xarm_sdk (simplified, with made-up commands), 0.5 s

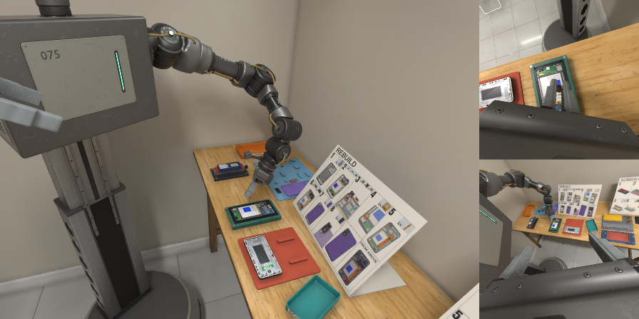R 368 -168 590, 10 81 -57, 99 -14 -3, 110. L 318 390 89, -26 -47 -84, -52 80 -29, 11. Base. Camera 805 -266 719, -54 67 -51, 77 64 2
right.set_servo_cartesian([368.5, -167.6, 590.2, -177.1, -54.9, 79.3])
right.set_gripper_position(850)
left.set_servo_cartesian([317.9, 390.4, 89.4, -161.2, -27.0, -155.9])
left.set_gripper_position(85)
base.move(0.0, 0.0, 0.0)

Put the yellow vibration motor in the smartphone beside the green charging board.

right.set_servo_cartesian([368.4, -167.7, 590.1, -177.1, -54.9, 79.3])
left.set_servo_cartesian([297.8, 358.9, 82.7, -172.1, -40.7, -133.9])
left.set_gripper_position(62)
